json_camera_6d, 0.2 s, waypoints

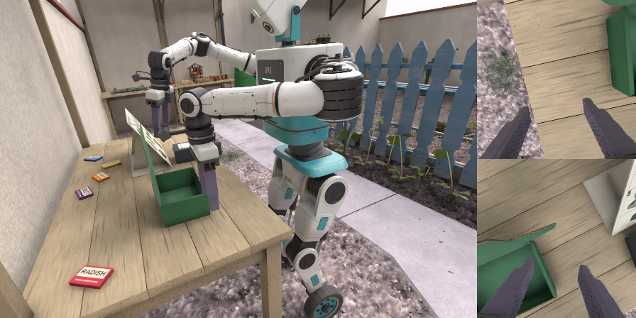R -302 -110 949, -11 88 46, 19 -43 88, 63. L -78 105 660, 8 91 40, -36 -35 86, 76. Base. Camera 510, -8 -91 -40
{"right": {"position": [-0.302, -0.110, 0.949], "rotation": [-0.976, -0.183, 0.117, 0.187, -0.434, 0.881], "gripper": 0.063}, "left": {"position": [-0.078, 0.105, 0.660], "rotation": [-0.930, 0.215, -0.297, -0.358, -0.352, 0.865], "gripper": 0.076}, "base": [0.000, 0.000, 0.000]}

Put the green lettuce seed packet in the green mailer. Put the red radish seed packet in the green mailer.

{"right": {"position": [-0.319, -0.125, 0.960], "rotation": [-0.863, -0.398, 0.310, 0.468, -0.403, 0.786], "gripper": 0.066}, "left": {"position": [-0.079, 0.106, 0.661], "rotation": [-0.930, 0.222, -0.294, -0.357, -0.348, 0.867], "gripper": 0.076}, "base": [0.000, 0.000, 0.000]}
